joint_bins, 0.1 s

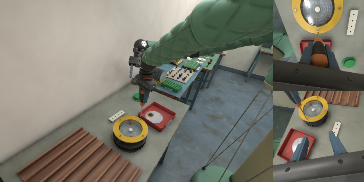R joints 43 45 -44 91 96 -72 -57, 834 -242 265, 7 71 -70, 99 -10 0, 50. L joints 101 13 -126 91 102 -57 108, 786 -51 233, 0 0 -100, 60 -80 0, 27. Torso joints 886. Base. Camera 841 551 658, -2 -85 -53, -100 -3 9

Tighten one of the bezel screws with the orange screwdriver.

128 128 128 128 128 128 128 115 128 128 129 127 129 126 98 1 128 128 128 128
